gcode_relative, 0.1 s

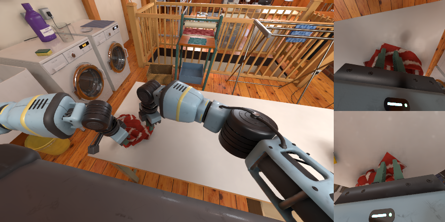R 470 162 830, -9 9 -99, -68 -73 -1, 20. L 373 254 832, 10 -4 -99, 38 92 1, 21. Base. Head 12 50. Camera 186 16 1314, 63 13 -77, 21 -98 0

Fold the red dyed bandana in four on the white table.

T1 G91 G1 X-0.6 Y-0.2 Z-4.7
T2 G91 G1 X0.2 Y0.5 Z-5.3
